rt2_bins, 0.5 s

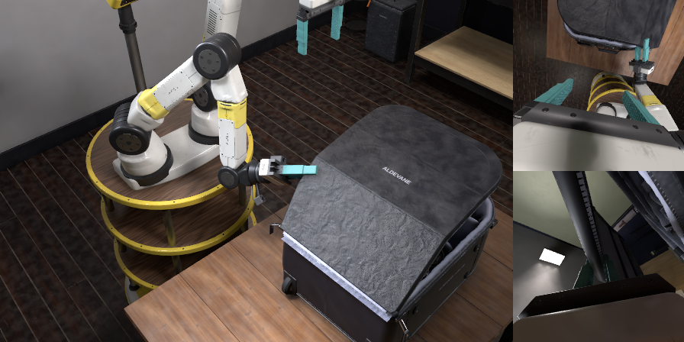R 598 117 357, 84 44 32, -4 63 -77, 22. L 432 277 617, 0 0 -100, 0 -100 0, 110. Camera 1351 -655 1333, -59 45 -67, 63 77 -4

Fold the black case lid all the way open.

0 129 116 139 150 130 128 255 128 128 128 128 128 128 0
